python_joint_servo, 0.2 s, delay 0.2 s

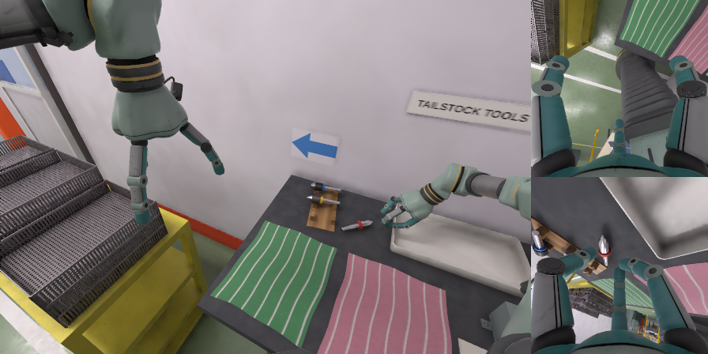R joints 79 77 -110 56 -60 66 -28, 445 -620 80, 33 33 -88, -84 54 -12, 25, tips 0 -45 147, 7 4 147, -8 4 147. L joints 121 10 -93 85 -99 117 -53, 452 -13 434, 0 0 -100, 0 -100 0, 142, tips 0 82 147, 71 -41 147, -71 -41 147. Torso joints 480. Base. Camera 106 -38 670, 74 -31 -60, -39 -92 0
right.servo_j([1.370, 1.345, -1.925, 0.986, -1.039, 1.144, -0.484])
right.gripper.move(0.025)
right.move_thumb(0.000, -0.045, 0.147)
right.move_index(0.007, 0.004, 0.147)
right.move_middle(-0.008, 0.004, 0.147)
left.servo_j([2.117, 0.174, -1.625, 1.484, -1.722, 2.036, -0.933])
left.gripper.move(0.142)
left.move_thumb(0.000, 0.082, 0.147)
left.move_index(0.071, -0.041, 0.147)
left.move_middle(-0.071, -0.041, 0.147)
torso.move(0.480)
base.move(0.000, 0.000, 0.000)

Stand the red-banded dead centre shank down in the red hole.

right.servo_j([1.365, 1.349, -1.924, 0.982, -1.031, 1.146, -0.497])
right.move_middle(-0.007, 0.004, 0.147)
left.servo_j([2.121, 0.169, -1.621, 1.490, -1.721, 2.037, -0.921])
base.move(-0.009, -0.008, 0.018)
